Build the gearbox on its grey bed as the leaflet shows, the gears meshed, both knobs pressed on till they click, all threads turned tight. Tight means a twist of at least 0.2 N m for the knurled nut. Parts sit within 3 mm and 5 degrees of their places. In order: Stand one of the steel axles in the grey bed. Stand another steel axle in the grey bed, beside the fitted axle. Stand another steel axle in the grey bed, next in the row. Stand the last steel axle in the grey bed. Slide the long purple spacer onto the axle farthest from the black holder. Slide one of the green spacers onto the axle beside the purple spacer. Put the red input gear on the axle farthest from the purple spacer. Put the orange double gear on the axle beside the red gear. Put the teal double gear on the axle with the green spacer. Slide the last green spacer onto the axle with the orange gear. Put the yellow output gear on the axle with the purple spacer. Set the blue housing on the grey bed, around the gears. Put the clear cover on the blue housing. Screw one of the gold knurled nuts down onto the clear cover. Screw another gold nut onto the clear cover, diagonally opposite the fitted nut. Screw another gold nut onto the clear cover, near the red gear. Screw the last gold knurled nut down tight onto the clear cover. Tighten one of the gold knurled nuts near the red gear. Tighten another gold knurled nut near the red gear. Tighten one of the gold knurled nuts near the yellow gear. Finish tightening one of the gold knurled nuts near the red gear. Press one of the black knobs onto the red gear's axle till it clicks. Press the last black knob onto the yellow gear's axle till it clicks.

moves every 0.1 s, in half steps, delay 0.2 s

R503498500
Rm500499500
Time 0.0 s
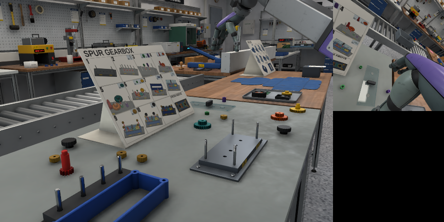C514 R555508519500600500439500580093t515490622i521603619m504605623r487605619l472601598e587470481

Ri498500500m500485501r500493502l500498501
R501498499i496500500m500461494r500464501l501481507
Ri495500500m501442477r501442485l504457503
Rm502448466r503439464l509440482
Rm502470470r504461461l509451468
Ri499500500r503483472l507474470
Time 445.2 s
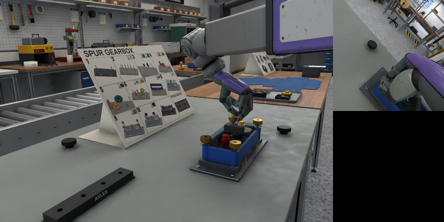C514 R547552438500600500596500472000t528547613i522562623m506560622r492529568l484531560e530500420

R496504496499406501500t486472507m500504501r500501503l500501505
R501500496503392500500t493492502i500501500r499501503
R503498497503390500500t499503501m500499500r499501503l500501502
R503498497503388500500t502509500i500499500
R501498499503390500500
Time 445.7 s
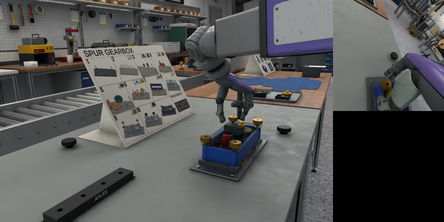C514 R545552437499600499590501544045t513514622i523575624m506573623r492531577l482532569e532499402

R500498497501390501500t501504500i500499500l501500501
R503498497501396501500i500499499
R504496498504436501500
R503496500504476501500t500502500i500498499
hold
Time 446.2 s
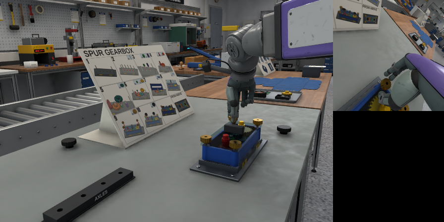C514 R546552437500600499516501599036t515522622i523573624m506572623r491531578l482532570e552499387

Rt500501500
hold
hold
R503500500500502500500t500503500i500497500m500497500
R503502500500504500500t500505500i500496500m500495500
R503500500500504500500i500496500
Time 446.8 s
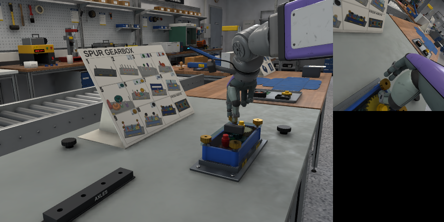C514 R546552437500600500512500599034t515523622i523572623m506572623r491531578l482532570e555499386

R501500499500506500500t500505500i500495500m500495500
R501500499500506500500t500504500i500495500m500495500
R500500500500506500500t500504500i500495500m500495500
R500500500500506500500t500505500i500495499m500495500
R500500500500506500500t500500499i501500500m500495500
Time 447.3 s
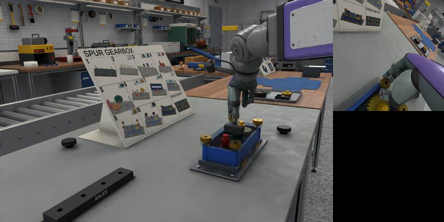C514 R546552437500600500516500599021t515529622i523565623m506564623r491531578l482532570e554499386

R500500500500510500500t501505498i500497499m500498499
R500500500500516500500t502515495i499492499m500494497r500499497l501500498
R501498499500524500500t502519494i498490498m500492496r500499496l502499496
R501498499500530500500
R500498500500532500500t504520493i498489497m499491496r500499496l502499496
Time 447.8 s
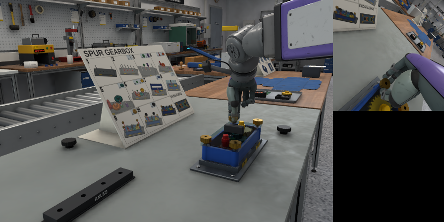C514 R546552437500600500527500596017t514530622i524563623m506561623r491531577l482532569e552499386

R500498500500532500500t505517494i498491498m499492497r500499496l501499496
R501500501500532500500t507517494r500499496l501499496
R501498501499530499500t508519492i498490497m500492496r500499496l501499496
R501498501499528499500t510522491i498489497m500491496r500499496l501500497
R500500500500526500500t511525490i498488497m499490495r500499496l501500497
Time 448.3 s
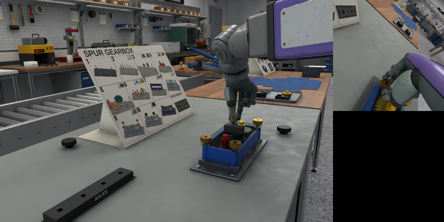C514 R546552437499600500553500585015t510531621i524562623m506560622r491529572l483530562e545499389

R500498500500526500500r500499496
R501498501500526500500t513524490r500500496l500501498
R503498500499520499500t514524490r500500496
R503498500499512499500t516525490l500501499
R503500500500510500500
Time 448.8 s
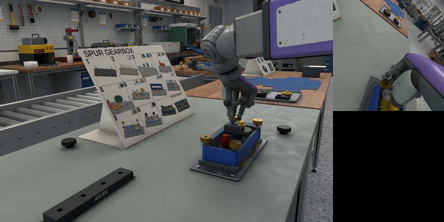C514 R546552437500600500571500570014t508531621i525561623m505560622r492528567l484530558e540499392

R500498500500510500500t516525489m500492496r500500497
R499498501500508500500i497488496m500495498
R497500503500510500500
R499500504500516500500
R499500504500520500500
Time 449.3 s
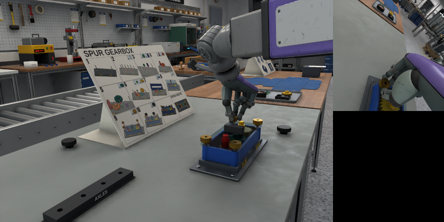C514 R546552437500600500577500564014t513531622i524562623m505557621r492528565l483531557e538499394

R502500504500518500500
R502500504500514500500
R502500504500510500500
R502500504499508501500t513525489i497486496r500501498
R502500504499508501500
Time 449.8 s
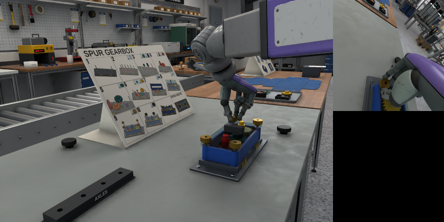C514 R546552437500600500586500552014t512531621i524562623m505558621r492528565l483531556e535499397

R502498504500510500500
R500498506500510500500
R502500504500510500500
R502500504501510501500
R502500504501510501500
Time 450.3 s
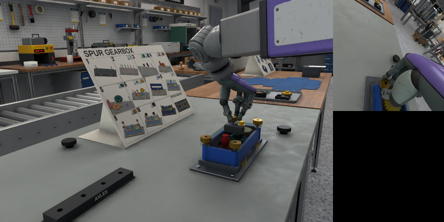C514 R546552437500600500589500545014t512531621i523562623m505558621r492529564l483531556e534499399

R502500504500508500500
R502500504500508500500t516525489i498485496m501495498
R502500504500510500500
R502500504500510500500
R500500506500510500500
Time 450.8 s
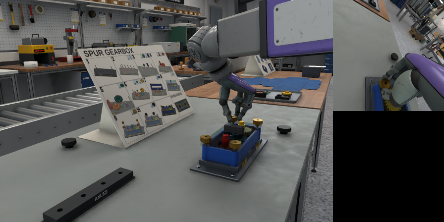C514 R546552437500600500592500538014t511531621i524562623m506558621r492529564l483531556e533499400

R501500501500498500500
hold
Ri496485495
hold
hold
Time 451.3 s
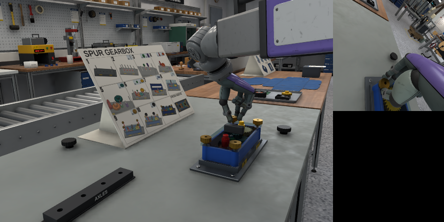C514 R546552437500600500593500537014t512531621i525562623m506558621r492529564l483531556e533499400

R500500506500512500500
R500500508500522500500
R499498510500526503500
R499498510500524503500
R499500510500516500500
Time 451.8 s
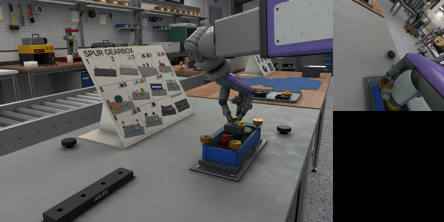C514 R546552436500600500596500528013t512531621i522562623m506557621r492529564l483531556e532500403

hold
hold
R499498510501488501500t513519493i499489497m499496499
R497498509501474501500t505507498i500496499m500499499r500500499
R497498509501468501500t500499500i500501500m501500500r499500500l500500499
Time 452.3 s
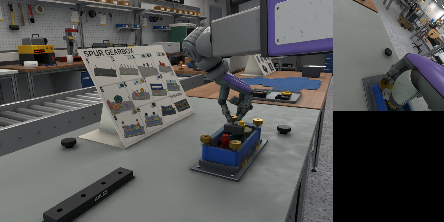C514 R546552436500600500598500520013t510532621i522562623m506558621r492529564l483531556e531500406

R499498507500464500500m501501500r499500500l500500499
R500500506500448500500t501499500r500500499l500500501
R499500504501432501500i500501500m500500499r501500500l500500501
R499498501501424501500t502498499i500503500m500502499
R500498500500422500500t503495499i500507500m500507499r500500503l500500502
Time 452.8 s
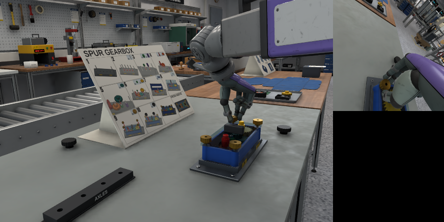C514 R546552437500600500583500555019t509528622i523563623m507561622r492529565l483531556e535499398

R501500499501422501500t505493500i500508500m499511500r499501506l500500508
R503500497501428501500t504495501i501506500m499511501l500500510
R503498497501454501500t503499501i501502500m500505501l500500505
Rm500500501r500501503l500500505
Rr500501503l500500504
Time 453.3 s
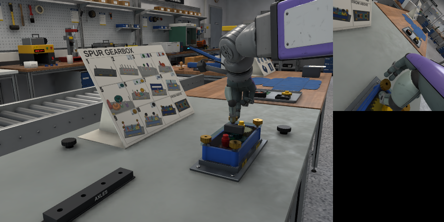C514 R546552438501600500530500595036t514522622i523572623m506573622r492530571l482531564e549499387

Rr500501503l500500504
Rr500501503l500501502
Rr500501503l501501502
Rt500503500i500498500m500496500l500502503
R501500499500502500500t500505500i500497500m500495500
R503500497500506500500i500497500m500495500
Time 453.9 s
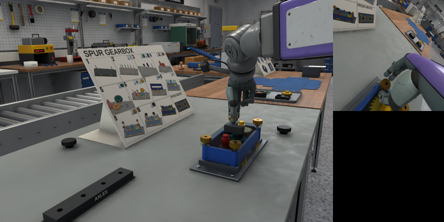C514 R546552438500600500527500596034t515523622i524572623m506571623r492531577l482531569e551499387

R501498499500506500500t500504500i500497500m500495500
R503498500500506500500t500504500i500497500m500495500
R503500500500506500500t500504500i500497500m500495500
R500500500500506500500t500499500i500497500m500495500
R500500500500506500500i500497500m500495500
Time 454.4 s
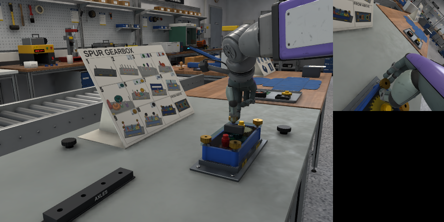C514 R546552437500600500532500595022t515528622i524567623m506563623r492532578l482532570e550499387

R500500500500508500500i500497500m500500499
R500498500500514500500i500496500
R500498500500520500500i500498500
R501500499500526500500t501511497i499496499m500493498r500499498l501500499
R501500499500530500500t502519494i499493498m500488497r500499496l501499496
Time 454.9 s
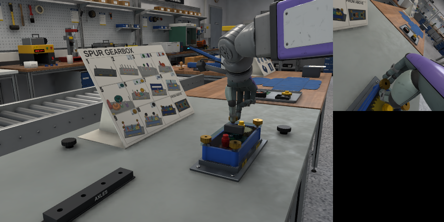C514 R546552437500600500541500591021t515527622i524563623m506562623r492532578l482532570e548499387

R501500499500532500500t502517495m500490497l502499496
R500498500500532500500t502518494i499491498m499490496r500499496l502499496
R500498500499530499500t503518494i498492498m499490495r500499496l502500496
R501500499499528499500t505518494m499489495r500499496l501499496
R501500499500528500500t507521492i498492497m499488494r500499496l501499496
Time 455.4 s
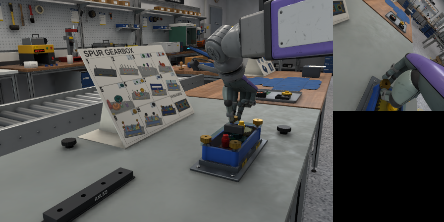C514 R546552437500600500564500576016t512530622i524561623m506560623r492531574l483531566e542499391

R501498499500526500500t508523491i498490497m499486494r500499496l501499496
R500498500500526500500t508525489i498488496m499485493r500499496
R499498501500526500500m500488494r500499496l500500498
R500498503500526500500t509524490r500499496l500500498
R500498503500524500500r500500496l500501499
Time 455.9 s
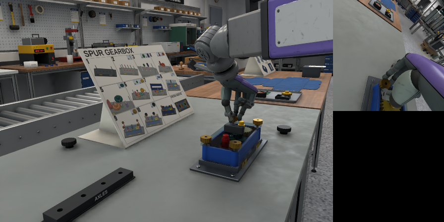C514 R546552437500600500581500558013t511531621i524562622m505557622r492529568l484530559e537499395

R500498503499524501500
R500498503499526501500
R500498503500526500500t513524490m500488494r499500497l500500499
R500498503500522500500
R500498503500516500500
